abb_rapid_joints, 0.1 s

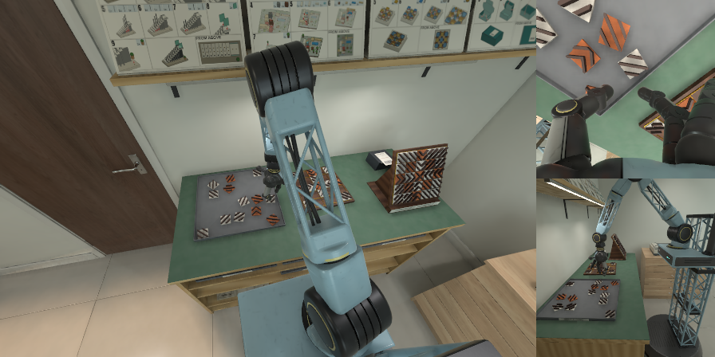R joints -13 40 -16 116 24 27 30, 646 -3 99, 1 1 -100, 63 -78 0, 41, tips 0 -33 176, 30 125 157, 0 31 178, -30 125 157. Torso joints 649. Base. Head -14 47. Camera 17 183 920, 66 -17 -73, -24 -97 0
MoveAbsJ [-12.7,39.8,-16.2,115.6,23.8,27.4,30.0], vmax, fine, tool0;
g_MoveTo 41.2;
Set_thumb [0.0,-33.0,175.7];
Set_index [30.3,125.0,156.8];
Set_middle [0.0,31.4,177.8];
Set_ring [-30.3,125.0,156.8];
Set_torso [648.6];
Set_base [0.0,0.0,0.0];
Set_head [-14.2,47.0];

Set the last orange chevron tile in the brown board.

MoveAbsJ [-17.6,40.3,-16.1,117.2,25.6,25.5,34.6], vmax, fine, tool0;
g_MoveTo 41.0;
Set_thumb [0.0,-32.6,175.8];
Set_index [30.3,124.5,156.4];
Set_middle [0.0,31.3,178.2];
Set_ring [-30.3,124.5,156.4];
